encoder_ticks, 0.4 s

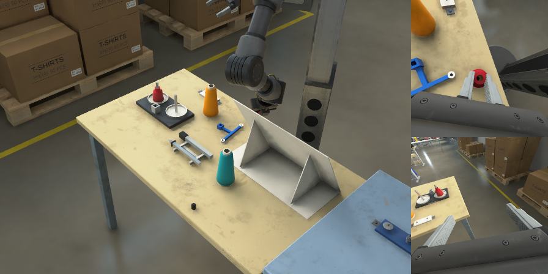R joints 6 61 -51 111 4 -5 -141, 461 -277 251, 69 58 -42, 67 -73 10, 110. L joints 12 55 -120 108 37 -23 -159, 103 250 63, 27 -46 -85, -86 -51 0, 22. Torso joints 940. Camera -158 1782 1211, 23 -73 -64, -95 -31 1
2113,2743,1465,3306,2088,1994,444,110,2188,2668,686,3273,2475,1791,240,22,940

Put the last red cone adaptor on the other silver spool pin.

2113,2743,1465,3306,2088,1994,444,110,2197,2697,694,3328,2476,1754,245,13,940
